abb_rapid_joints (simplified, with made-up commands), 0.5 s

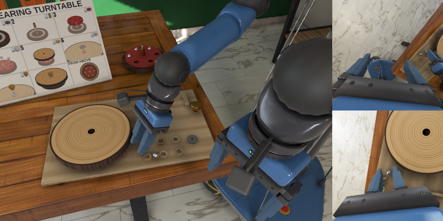R joints -14 13 73 -7 -61 -163, 598 -115 59, 44 -1 -90, -2 -100 0, 29. L joints -5 18 97 5 -109 -168, 553 158 211, 10 -9 -99, 9 -99 10, 94. Torso joints 757. Base. Camera 760 265 584, -38 -60 -70, -84 55 -1
T_ROB_R: MoveAbsJ [-13.7,13.0,73.4,-7.5,-61.5,-163.0], v10, fine, tool0;
T_ROB_R: g_MoveTo 28.8;
T_ROB_L: MoveAbsJ [-4.8,18.4,97.1,4.8,-109.3,-168.2], v10, fine, tool0;
T_ROB_L: g_MoveTo 94.0;
Set_torso [757.4];
Set_base [0.0,0.0,0.0];

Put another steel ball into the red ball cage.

T_ROB_R: MoveAbsJ [-13.7,14.3,66.7,-7.9,-56.1,-162.1], v60, fine, tool0;
T_ROB_L: MoveAbsJ [-4.8,18.4,97.2,4.8,-109.3,-168.2], v10, fine, tool0;
